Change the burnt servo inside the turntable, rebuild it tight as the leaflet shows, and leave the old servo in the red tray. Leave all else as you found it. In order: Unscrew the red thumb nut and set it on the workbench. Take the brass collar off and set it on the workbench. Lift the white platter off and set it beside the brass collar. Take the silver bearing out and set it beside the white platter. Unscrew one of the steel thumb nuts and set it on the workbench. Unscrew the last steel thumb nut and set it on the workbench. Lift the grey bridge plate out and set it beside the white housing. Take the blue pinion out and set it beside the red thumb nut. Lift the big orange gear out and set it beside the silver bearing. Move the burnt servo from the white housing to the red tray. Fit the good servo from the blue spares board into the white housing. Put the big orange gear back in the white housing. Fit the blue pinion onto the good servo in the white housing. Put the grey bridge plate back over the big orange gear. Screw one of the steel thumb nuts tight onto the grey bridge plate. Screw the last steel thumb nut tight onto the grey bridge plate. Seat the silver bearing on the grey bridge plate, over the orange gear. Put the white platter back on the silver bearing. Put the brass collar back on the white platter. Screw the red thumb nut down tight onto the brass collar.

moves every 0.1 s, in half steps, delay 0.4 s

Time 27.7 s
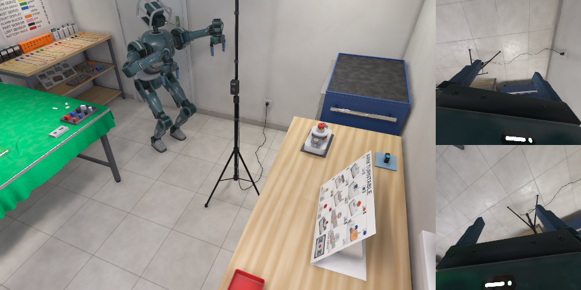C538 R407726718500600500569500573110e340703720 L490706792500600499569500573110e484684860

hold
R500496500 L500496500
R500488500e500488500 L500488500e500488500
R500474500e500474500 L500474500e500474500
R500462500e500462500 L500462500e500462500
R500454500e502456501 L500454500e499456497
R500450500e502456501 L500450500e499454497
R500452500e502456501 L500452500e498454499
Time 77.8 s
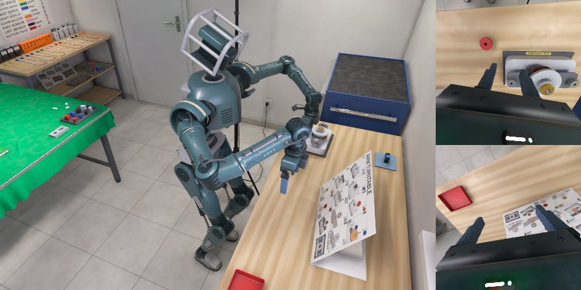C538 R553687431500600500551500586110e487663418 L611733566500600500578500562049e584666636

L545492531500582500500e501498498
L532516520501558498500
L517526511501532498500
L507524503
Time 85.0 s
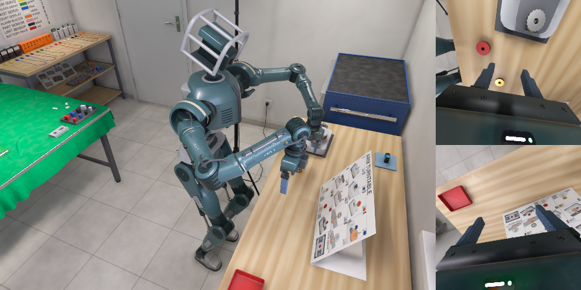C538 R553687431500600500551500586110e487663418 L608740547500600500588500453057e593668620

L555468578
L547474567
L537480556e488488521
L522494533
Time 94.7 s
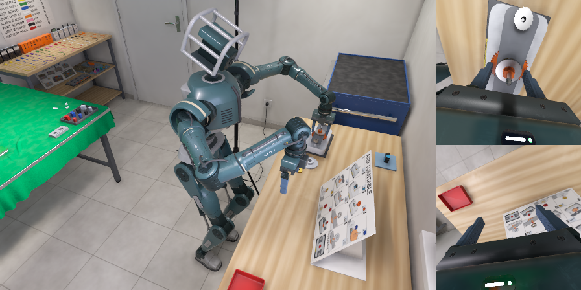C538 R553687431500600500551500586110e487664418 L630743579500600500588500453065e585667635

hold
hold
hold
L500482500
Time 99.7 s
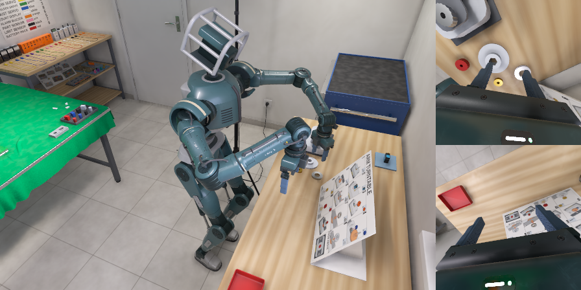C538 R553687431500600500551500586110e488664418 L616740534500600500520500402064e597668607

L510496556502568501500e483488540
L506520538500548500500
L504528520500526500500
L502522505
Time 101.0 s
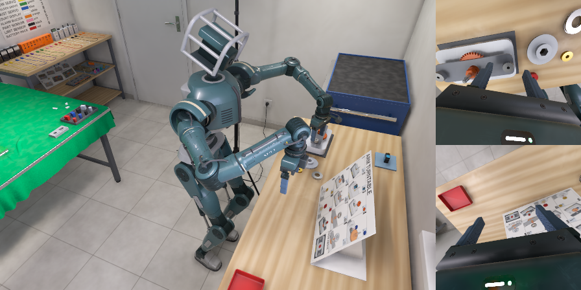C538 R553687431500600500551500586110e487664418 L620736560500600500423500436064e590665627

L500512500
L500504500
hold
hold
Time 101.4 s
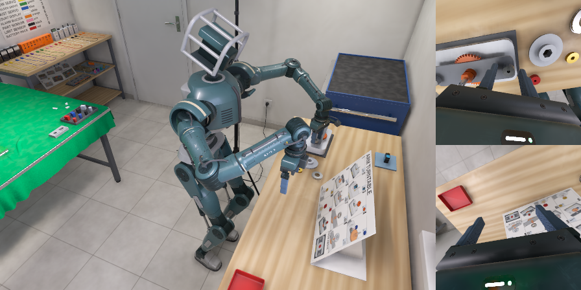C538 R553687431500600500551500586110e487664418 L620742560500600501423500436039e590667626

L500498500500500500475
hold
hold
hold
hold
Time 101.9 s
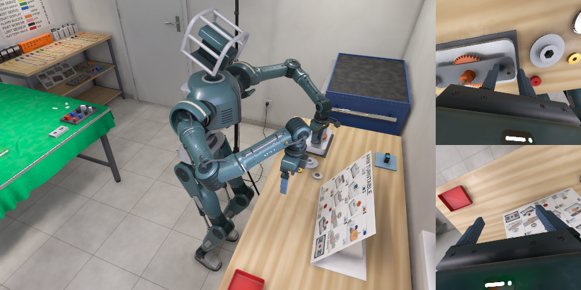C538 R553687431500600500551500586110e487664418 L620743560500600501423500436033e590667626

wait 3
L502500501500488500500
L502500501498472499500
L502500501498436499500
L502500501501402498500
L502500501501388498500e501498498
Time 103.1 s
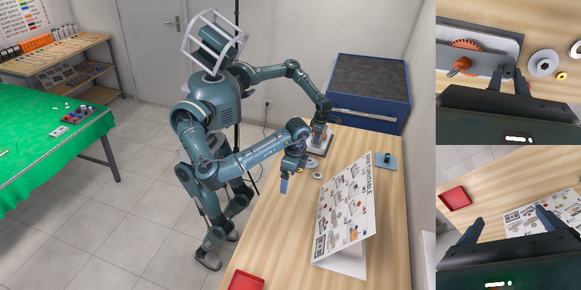C538 R553687431500600500551500586110e487663418 L620743560500600500468500405024e590668626

L501500503503384499500
L501500503503382499500
L501500503503384499500e500500500
L500500504501384498500
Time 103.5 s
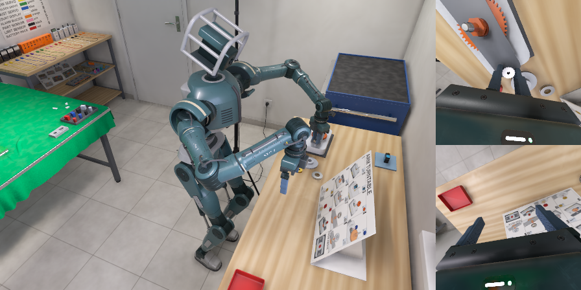C538 R553687431500600500551500586110e487663418 L620743560500600500542500409024e590669626

L500500504501384498500
L500500504500384500500e500500500
L500500504500384500500
L498500504502384501500
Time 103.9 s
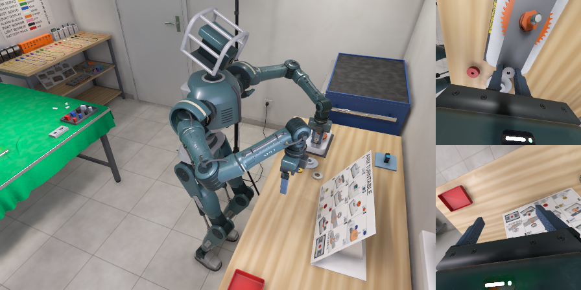C538 R553687431500600500551500586110e487663418 L620743560500600500596500473024e590669626

L498500504502384501500
L498500504501384498500e500500500
L498500504501384498500
L498500504502386501500
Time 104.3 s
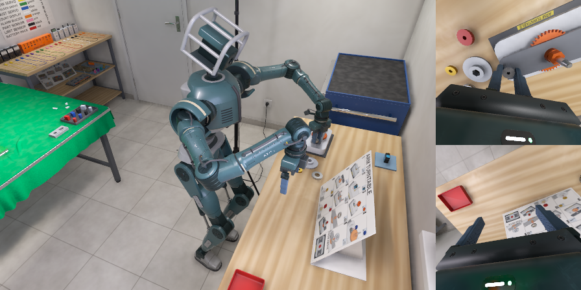C538 R553687431500600500551500586110e487663418 L620742560500600500576500565024e590669627

L499500502502386501500e501500498
L499500502503386499500
L499500502503386499500
L499500502501384498500e500502500
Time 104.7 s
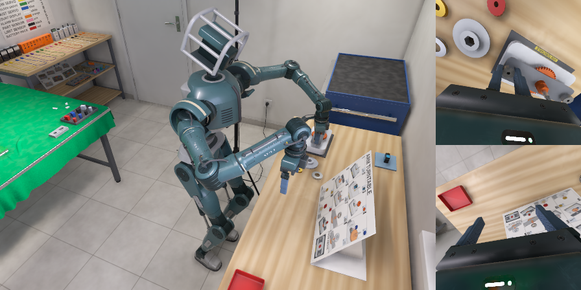C538 R553687431500600500551500586110e487663418 L620742560500600500500500600024e590670627

L499500502501386498500
L499500502500384500500
L499500502500394500500e500500500
L499500502500434500500
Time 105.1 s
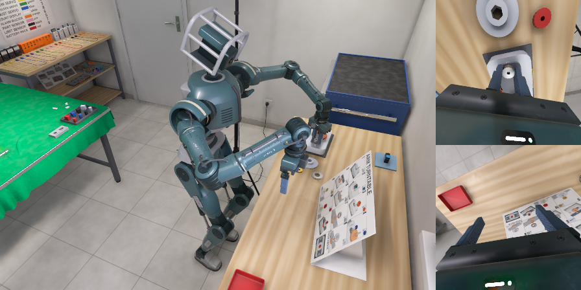C538 R553687431500600500551500586110e487663418 L620742560500600500424500565024e590670627

hold
L499500502500496500500
hold
hold
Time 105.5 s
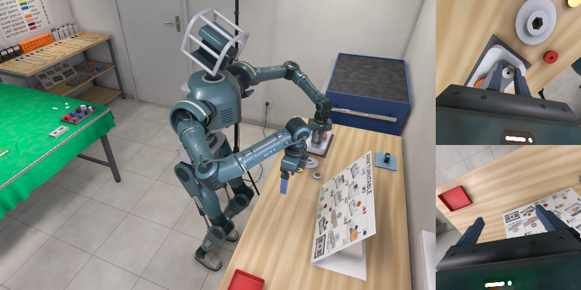C538 R553687431500600500551500586110e487663418 L620742560500600500400500498024e590671627

L499500502500512500515
L499500502500530500509
L500500500500566500500
L501500498500600500500
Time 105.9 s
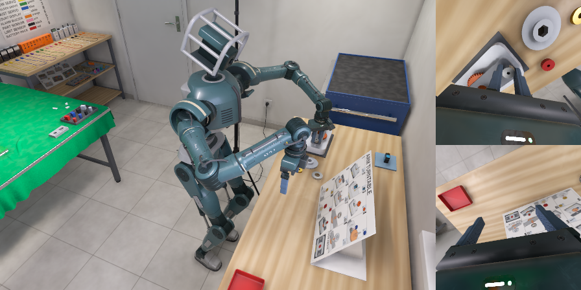C538 R553687431500600500551500586110e487663418 L620742560500600500401500486024e590671627

L501500498500614500500e502494496
L500500500499618502500
L500500500499616502500
L500502500500616500500
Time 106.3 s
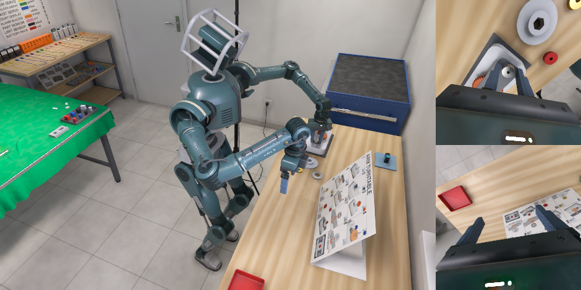C538 R553687431500600500551500586110e487663418 L620742560500600500402500522033e590671627

L500500500500618500500e503492499
L500500500500618500500
L500498500501618503500
L500498500501616503500
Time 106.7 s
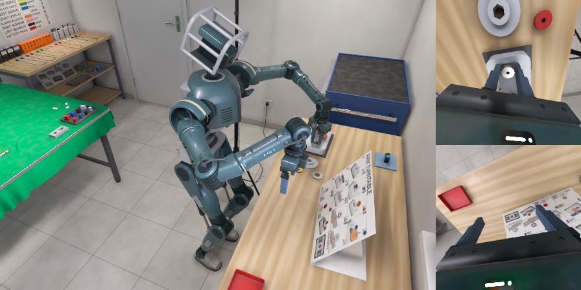C538 R553687431500600500551500586110e487663418 L620742560500600500445500583033e590670627

L500500500499616502500
L500500500500618500500e500494500
L500500500500618500500
L500500500499618502500
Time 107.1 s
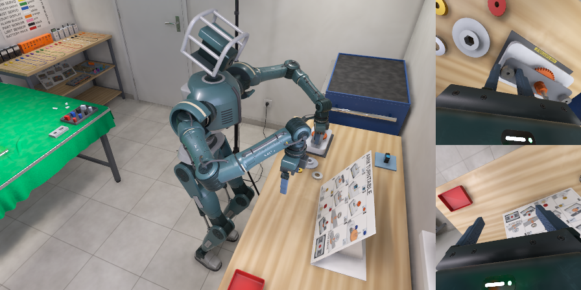C538 R553686431500600500551500586110e488664418 L620742560500600500540500592033e590669627

L500502500499616502500
L500500500500618500500e501496498
L500500500500616500500
L500500500500618500500
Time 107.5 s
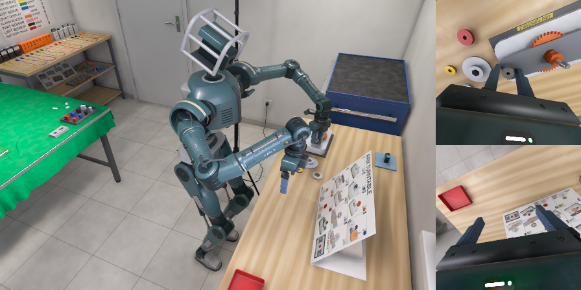C538 R553687431500600500551500586110e487663418 L620742560500600500596500528033e590669626

L500502500499618502500e501498498
L500500500499618502500
L500498500500614500500
L500500500500616500500e503492499
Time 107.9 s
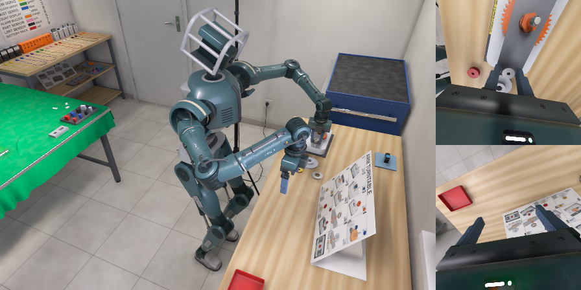C538 R553687431500600500551500586110e487663418 L620742560500600500583500444033e590669626

L500500500499618502500
L500498500499618502500
L500498500500618500500
L500500500500608500500
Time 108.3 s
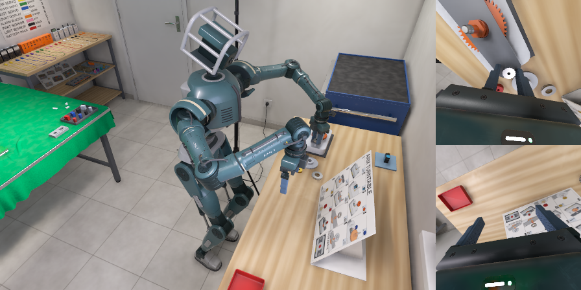C538 R553687431500600500551500586110e487664418 L620742560500600500509500400033e590668626

L500500500499568502500
hold
hold
hold
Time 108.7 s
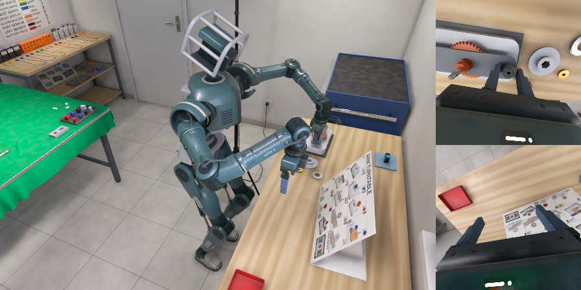C538 R553686431500600500551500586110e488664418 L620742560500600500436500423033e590668626

L500500500501488498481
L500500500501472498500
L500500500500436500500
L502500501500402500500
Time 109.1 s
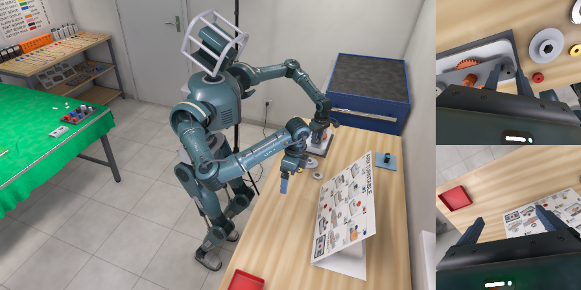C538 R553687431500600500551500586110e488664418 L620742560500600500416500445033e590668626

L502500501500386500500
L502500501501384498500e501500498
L502500501501382498500
L502500501501382498500
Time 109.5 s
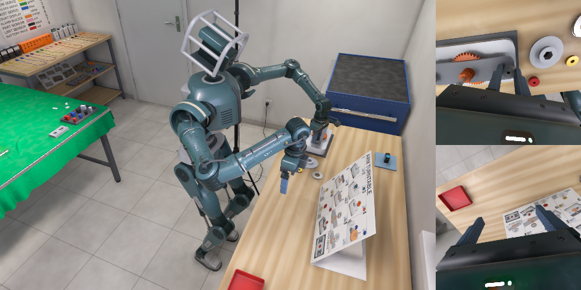C538 R553687431500600500551500586110e488664418 L620742560500600500441500419024e590669627

L503500504501384498500e500500500
L503500504501382498500
L503500504503382499500
L503500504503382499500e500500500
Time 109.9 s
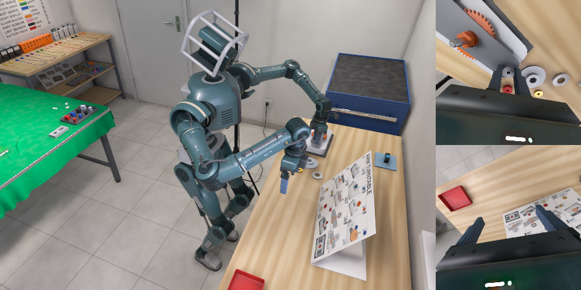C538 R553687431500600500551500586110e488664418 L620742560499600500524500403024e590669627

L500500504503382499500
L500500504503384499500
L500500504503384499500e501500498
L500500504503382499500
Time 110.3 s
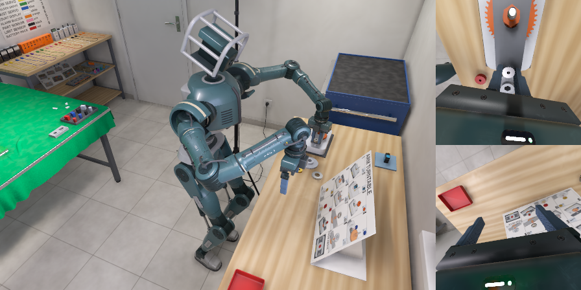C538 R553687431500600500551500586110e488664418 L620742559500600499590500457024e590670627

L500500504503382499500
L498500504503384499500e500500500
L498500504503382499500
L498500504503384499500
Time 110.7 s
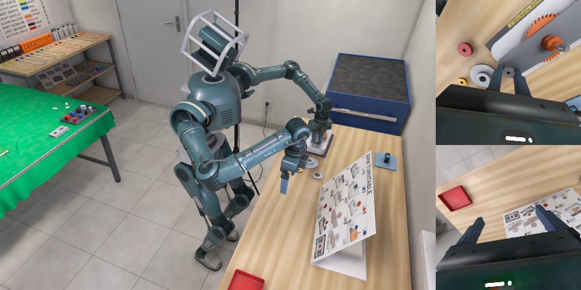C538 R553687431500600500551500586110e488664418 L620742559500600499595500531024e590670627

L498500504503384499500e500500500
L496500503503382499500
L496500503503384499500
L497500501502382501500e501500498
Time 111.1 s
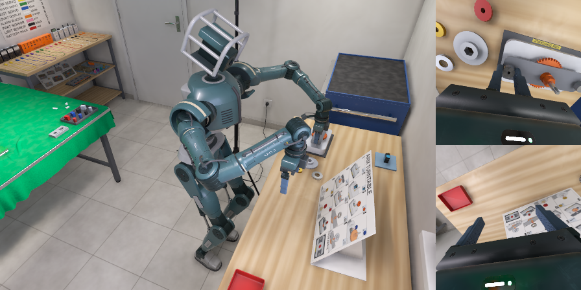C538 R553687431500600500551500586110e488664418 L620742560500600499525501597024e590671627

L497500501502382501500
L497500501502384501500
L497500501500384500500e501500498
L500500500501390498500
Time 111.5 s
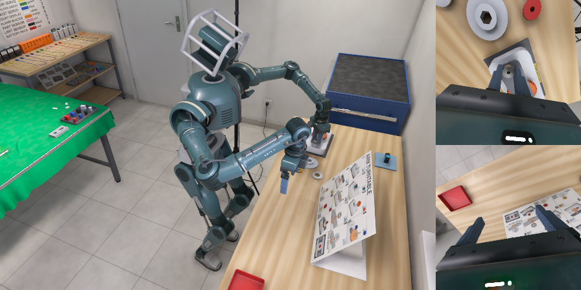C538 R553687431500600500551500586110e487664418 L620742560500600500441500581024e590671627

L500500500503432499500
L500500500500476500500
L500502500500496500500
hold
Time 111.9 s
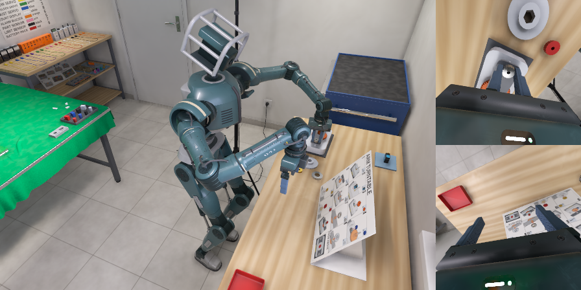C538 R553687431500600500551500586110e487664418 L620742560500600500400500506024e589671627

L500502500500502500515
L500502500500512500509
L500500500500528500500
L500498500500564500500
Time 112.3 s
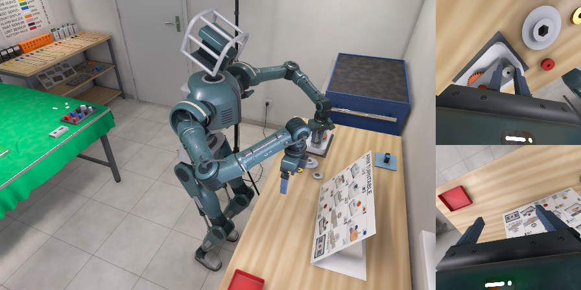C538 R553687431500600500551500586110e487664418 L620742560500600500401500486024e590671627

L500500500500598500500e503492499
Re500498500 L500500500499614502500
L501498498499618502500
L500498500499618502500
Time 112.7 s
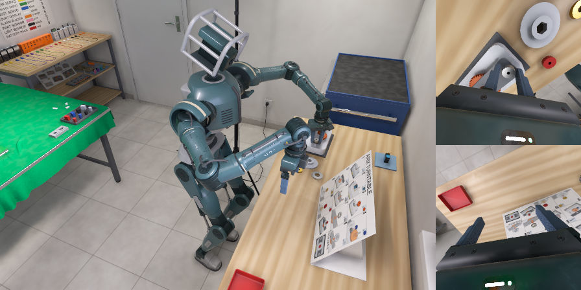C538 R553687431500600500551500586110e487664418 L620742560500600500400500503033e590671627

L499502502502616501500
L502500501500616500500
L500500500499616502500
L500500500499616502500
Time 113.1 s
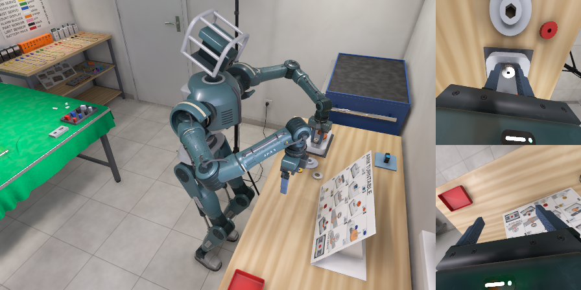C538 R553686431500600500551500586110e487663418 L620742560500600500428500569033e590669627

L500500500500618500500
L500500500500618500500e501496498
L500500500500618500500
L501500498499616502500
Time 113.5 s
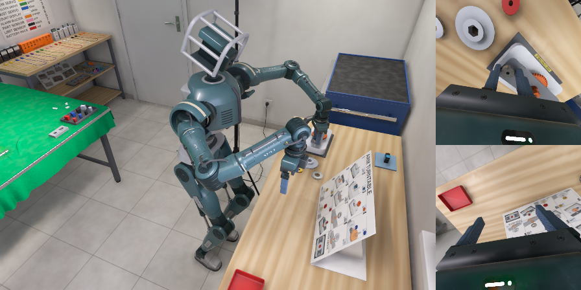C538 R553687431500600500551500586110e487664418 L620742560500600500518500598033e590670627

L500502500501616503500e502498496
L500500500500616500500
L500500500500618500500
L500500500500618500500e503492499
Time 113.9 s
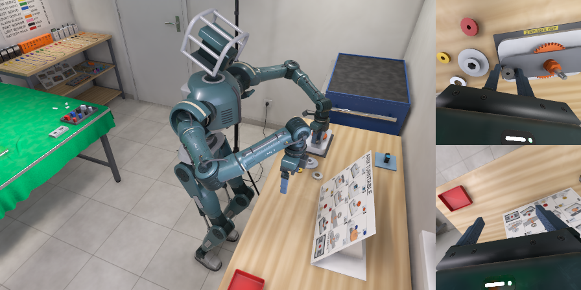C538 R553687431500600500551500586110e487663418 L620742560500600500588500548033e590670627

L500500500499616502500
L500498500499618502500
L500498500500618500500
L499502502500616500500
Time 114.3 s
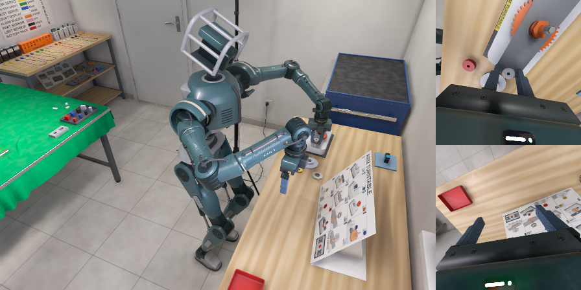C538 R553687431500600500551500586110e487664418 L620742560500600500593500463033e590669626

L500502500499616502500e501494498
L500500500499616502500
L501498498500618500500
L500500500500616500500
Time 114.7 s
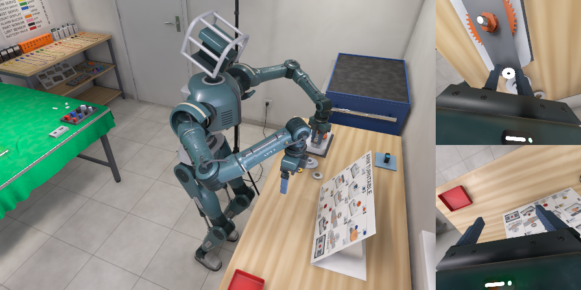C538 R553686431500600500551500586110e488664418 L620742560500600500540500408033e590669627

L500500500499610502500
L500500500500570500500
hold
L500500500
